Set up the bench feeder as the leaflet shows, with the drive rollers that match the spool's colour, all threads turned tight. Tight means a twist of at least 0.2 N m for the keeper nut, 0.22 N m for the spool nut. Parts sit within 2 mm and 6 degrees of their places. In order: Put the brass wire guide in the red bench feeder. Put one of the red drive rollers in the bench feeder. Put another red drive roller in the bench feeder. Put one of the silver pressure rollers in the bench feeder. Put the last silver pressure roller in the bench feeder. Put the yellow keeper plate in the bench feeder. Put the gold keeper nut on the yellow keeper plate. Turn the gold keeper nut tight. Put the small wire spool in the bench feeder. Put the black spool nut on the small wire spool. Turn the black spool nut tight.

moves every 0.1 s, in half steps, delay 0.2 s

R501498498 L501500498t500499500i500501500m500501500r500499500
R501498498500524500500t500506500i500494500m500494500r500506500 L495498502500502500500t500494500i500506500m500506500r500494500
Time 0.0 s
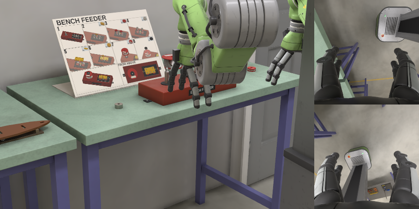C519 R606609621497600502597502524126t518426647i518574647m482574647r482426647e621574549 L522609580501600503544502410126t518574647i518426647m482426647r482574647e533566505

R501500498499560502500t500512500i500489500m500489500r500511500e499502502 L484498508502506501500t500488500i500512500m500512500r500488500
R501500498497584501500t500511500i500489500m500489500r500511500e500498500 L465498522504512502500t500489500i500511500m500511500r500489500
R499500497497590501500t500509499i500490499m500490499r500510499e499498502 L446498536503520503500t500491500i500511500m500511500r500489500
R498498499497590501500t500506500i500489500m500489500r500511500e499500502 L428496549504526506500t500494500i500511500m500511500r500489500
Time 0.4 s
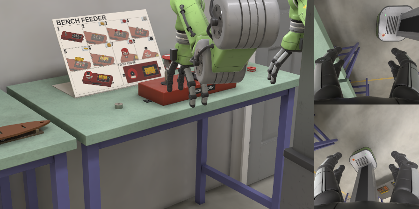C519 R606609621497600502600503495113t518435647i518565647m482565647r482435647e621575549 L519609582501600503542503409113t518565647i518435647m482435647r482565647e532566506

R500500500497592501500t500505500i500489500m500489500r500511500e500498500 L418494557506530507500t500495500i500511500m500511500r500489500
R501500498497592501500t500505500i500488500m500488500r500512500 L413494560506532507500t500495500i500511500m500511500r500489500
R501500498497590503500t500507500i500489500m500489500r500511500 L410494561506532507500t500493500i500511500m500511500r500489500
R501498498499590502500t500508500i500489500m500489500r500511500 L409494554506534507500t500492500i500511500m500511500r500489500
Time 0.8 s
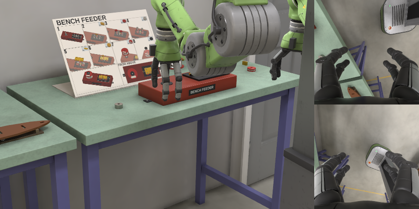C519 R606609621498600502575503434092t518444647i518552647m482552647r482448647e621574549 L504608593499600506523506403092t518556647i518449647m482449647r482551647e529564517

R501498498497590501500t500508500i500488500m500488500r500512500 L406492544507536509500t500492500i500511500m500511500r500489500
R500498500497560501500t500509500i500488500m500488500r500512500 L408494525507536509500t500491500i500512500m500512500r500488500
R498498504500512500500t500509500i500494500m500494500r500506500 L408494503507536509500t500491500i500506500m500506500r500494500
R498500506500478500500t500509500i500495500m500495500r500505500 L410496478506536511500t500492500i500505500m500505500r500495500
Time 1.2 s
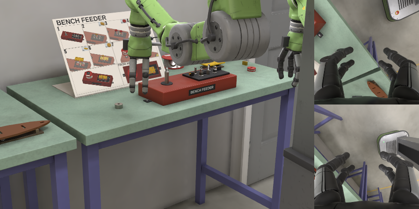C519 R606609621497600502520502402068t518454647i518538647m482538647r482462647e620576550 L484608604496599510497509400069t518546647i518462647m482462647r482538647e521562529

R499500508500466500500t500511500i500496500m500496500r500504500 L412496457504536510500t500489500i500504500m500504500r500496500
R500498511503462499500t500504500i500492499m500492499r500508499 L416498440504534510500t500496499i500508498m500508498r500492498
R499498513503460499500t500514497i500477494m500477494r500523494 L422498427504532510500t500486496i500524493m500524493r500477493
R497498512502462501500t500503500i500501500m500501500r500499500 L426498422503532510500t500497500i500499500m500499500r500501500
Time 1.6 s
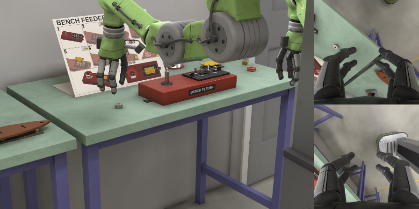C519 R605609623497600501533502406049t518466647i518531647m482531647r482469647e620575552 L464607599493599515470512405050t518534647i518469647m482469647r482531647e514561530

R499498513503462499500i500507501m500507501r500493501 L427498420500532511500t500491499i500507499m500507499r500493499
R499498513503462499500t500497501 L427498420502532512500t500503502i500488503m500488503r500511503
R498500510501462498500 L427498420502530512500
R498498510502462501500 L427500419500530511500
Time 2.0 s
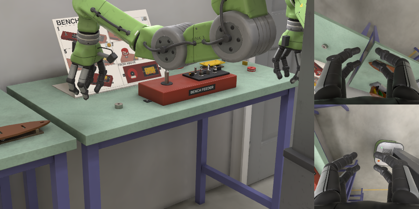C519 R605609626497600502559503419041t518470647i518527646m482527646r482473646e620574554 L448607583490598519448511416031t518526646i518479645m482479645r482522645e512562522

R499498513502462501500 L427500419500532511500
R499500513503462499500 L435500415499532513500i500499500m500499500
R499498513503462499500 L445500413500534515500
R499498513502464501500 L463498410500534515500
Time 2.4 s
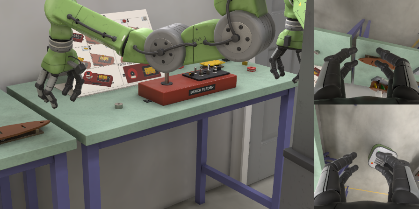C519 R604609629497600502579503439044t518470646i518530646m482530646r482470646e619572556 L432607566488597523429508430044t518530647i518470647m482470647r482529646e508561517

R499498513502464501500 L483498404500534515500
R501500513503462499500 L509500404498534514500
R503500514503462499500 L530498406498534514500e548518468
R503498519503462499500 L549498407498534514500e560526470
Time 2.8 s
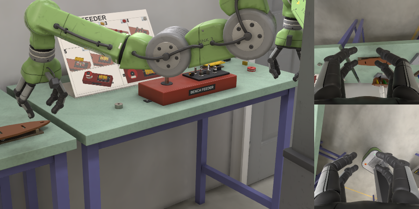C519 R604609632497600502593504464044t518470646i518530646m482530646r482470646e619571559 L425607546484595527413499451044t518530647i518470647m482470647r482530646e508562510

R502496522502462501500 L562500411499532513500e571522475
R505494530504472502500 L568502413497530512500e574518483
R512492539508486501500e498498514 L569502416497530514500e571514490
R512492535507500503500 L558500433498524510500e555508497
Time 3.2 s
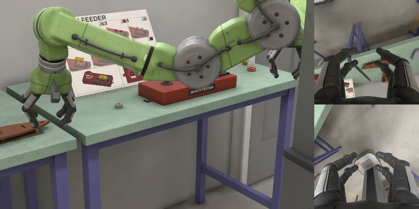C519 R604609637497600502600503491044t518470646i518530646m482530646r482470646e618569562 L436607527481593531404489473044t518530647i518470647m482470647r482530646e520566504

R507492520506508502500e500496511 L537500457498516506500e532502502
R506498507504512502500e500498500 L522502472499510502500e516504502
R503498503504514502500e502478490 L519502475499508502500e512508503
R503496503501512503500 L519502475499508502500e512508503
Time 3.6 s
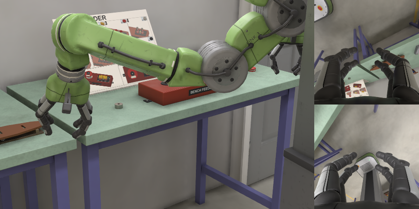C519 R606607643495600507599505491044t518470646i518530646m482530646r482470646e618568566 L446607514479592533402482488044t518530647i518470647m482470647r482530646e533568503

R503496503501512503500 L517500474498508504500e512502503
R505498504502512501500 L516500481499506502500e510502502
R507496505504514502500 L512498487499504502500e504504502
R507496505501514503500e501506498 L508498490e502506501
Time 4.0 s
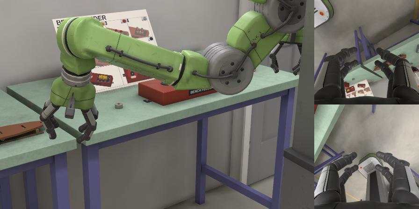C519 R606607644495600508598507481044t518470646i518530646m482530646r482470646e619566566 L449607509478592534402479494044t518530647i518470647m482470647r482530646e535569504

R505498504501512503500e503496499 L506500490500504500500
R503496503502512501500 L506500491
R503498503502512501500 L506500491499502502500
R506496507503518503500 L506500491499502502500
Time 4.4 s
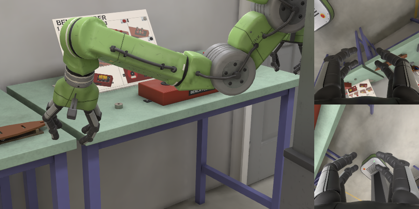C519 R607607646494599510596508472044t518470646i518530646m482530646r482470646e619566566 L451607508479591534402479496044t518530647i518470647m482470647r482530646e536570504

R510492513502528505500
R511490515503536508500
R511490515503538508500 L502500501
R513492516503538508500
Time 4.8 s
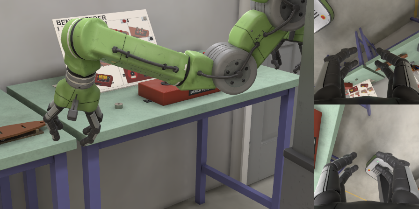C519 R608606648493599512589511457044t518470646i518530646m482530646r482470646e619567567 L452607506478591534403478497044t518530647i518470647m482470647r482530646e537569504

R513492516503536508500
R511490515503536508500
R511490515503538508500
R511490515503538508500
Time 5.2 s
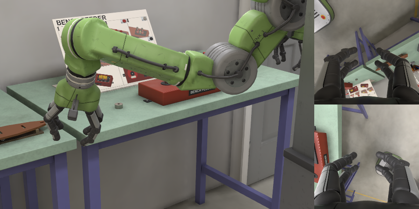C519 R611604652491598517573518434044t518470646i518530646m482530646r482470646e620568569 L452607507478591534403478497044t518530647i518470647m482470647r482530646e537569504

R511490515503536510500
R511492515503536510500
R511494515503536510500
R511496515503536510500
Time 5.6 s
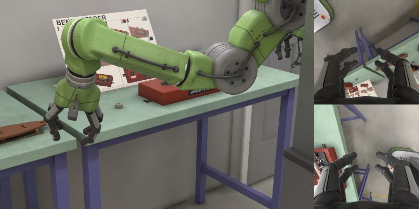C519 R613602656490597521551523417044t518470646i518530646m482530646r482470646e620570571 L452607507478591534403478497044t518530647i518470647m482470647r482530646e537569504

R512496513502536512500
R510500513502536512500
R510502513502536512500
R509500510501526507500
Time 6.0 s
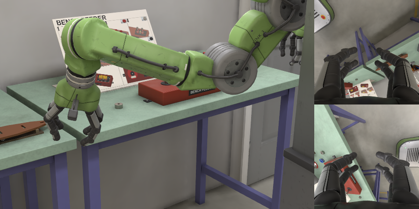C519 R615601659489596525525527407044t518470646i518530646m482530646r482470646e621571573 L452607507478591534403478497044t518530647i518470647m482470647r482530646e537569504

R503498503500512504500
hold
hold
hold
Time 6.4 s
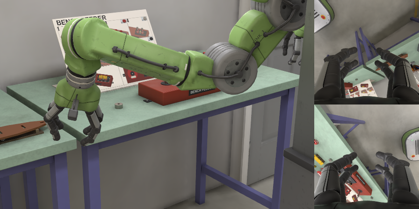C519 R616602661488595527509528404044t518470646i518530646m482530646r482470646e621573574 L452607507478591534403478497044t518530647i518470647m482470647r482530646e537569504

hold
hold
R502498496 L502498496
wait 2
R503500499500502500500
R505502504500514504500
R509504510503528510500
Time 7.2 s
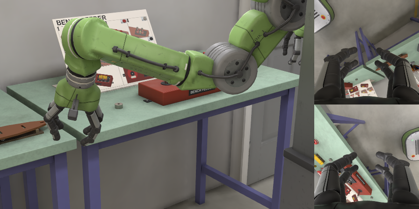C519 R616602661488595527509528405044t518470646i518530646m482530646r482470646e621573574 L452607506478591534403478498044t518530647i518470647m482470647r482530646e537569504

R512504513502536512500
R510506513501536513500
R510508513501536513500
R510510513502536516500
